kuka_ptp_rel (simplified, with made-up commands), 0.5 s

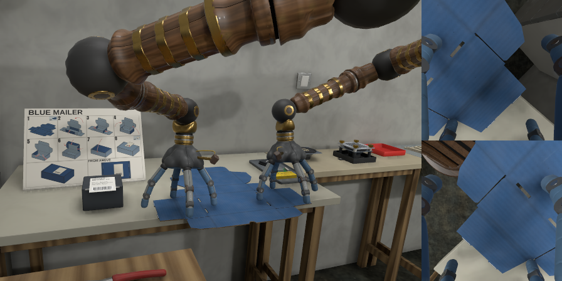R joints 35 81 -117 106 83 -72 86, 534 -112 37, -19 -3 -98, 96 -22 -18, 195, tips 0 -110 179, 109 0 179, 0 110 179, -109 0 179. L joints 48 74 -109 98 75 -85 42, 610 267 37, -17 11 -98, -96 19 19, 195, tips 0 110 179, 110 0 179, 0 -110 179, -110 0 179. Torso joints 451. Base. Camera -192 643 457, 84 -49 -24, -50 -87 5

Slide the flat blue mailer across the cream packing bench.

R: PTP_REL {A1 0.15, A2 0.02, A3 -0.34, A4 0.86, A5 -0.51, A6 -0.10, A7 -0.93}
L: PTP_REL {A1 1.17, A2 -0.20, A3 -0.32, A4 1.86, A5 -0.35, A6 -0.36, A7 1.67}
L: SET_middle({middle_x -0.5, middle_y -1.0, middle_z -0.9})
